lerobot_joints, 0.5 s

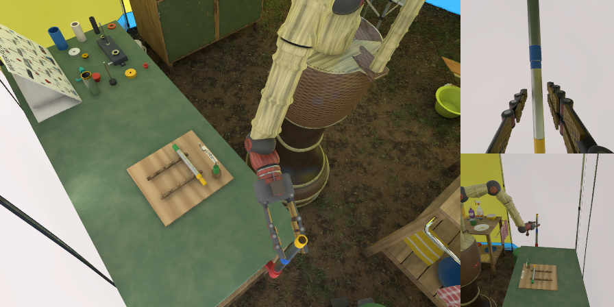R joints -31 33 37 85 -53 -59 20, 574 554 261, 22 94 -26, -97 23 0, 42. Torso joints 343. Base. Camera 798 630 1000, -26 -44 -86, -88 48 2
{"j1.pos": -31.3, "j2.pos": 33.4, "j3.pos": 37.4, "j4.pos": 84.7, "j5.pos": -53.1, "j6.pos": -59.2, "j7.pos": 20.1, "grip.pos": 32, "t1.pos": 342.6, "forward.pos": 0.0, "left.pos": 0.0, "turn_left.pos": 0.0}

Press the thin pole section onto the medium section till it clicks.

{"j1.pos": -31.2, "j2.pos": 33.2, "j3.pos": 37.5, "j4.pos": 84.9, "j5.pos": -53.2, "j6.pos": -59.3, "j7.pos": 20.0, "grip.pos": 32, "t1.pos": 342.6, "forward.pos": -0.1, "left.pos": 0.0, "turn_left.pos": 0.0}
